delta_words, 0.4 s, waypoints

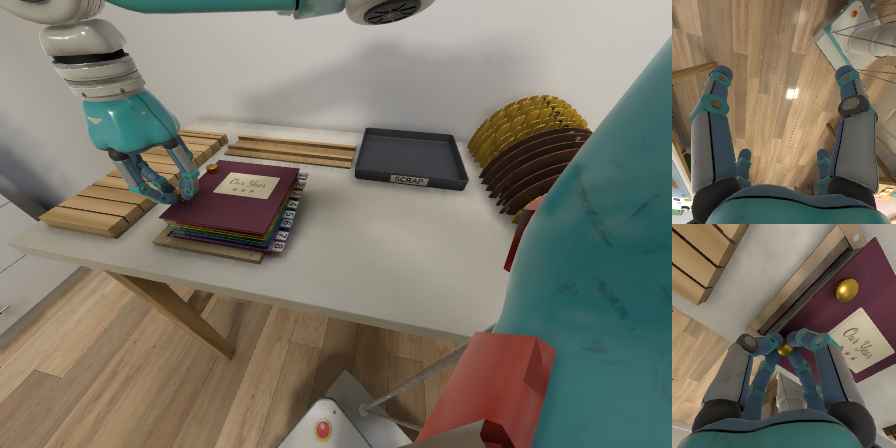R -228 199 259, 0 100 0, 97 0 -23, 12, tips 0 -12 123, 14 0 123, 0 14 123, -13 0 123. L -518 -98 -221, 0 100 0, 71 1 71, 126, tips 0 73 123, 73 0 123, 0 -73 123, -73 0 123. Base. Head -45 46. Camera 249, 0 72 70, 100 0 0

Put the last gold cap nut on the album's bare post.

R left 2 down 1 near 1 cw 1 close 12t500509496i489502494m499487494r513502494 L down 1 near 1 tipaway 0 B500500500 E501500
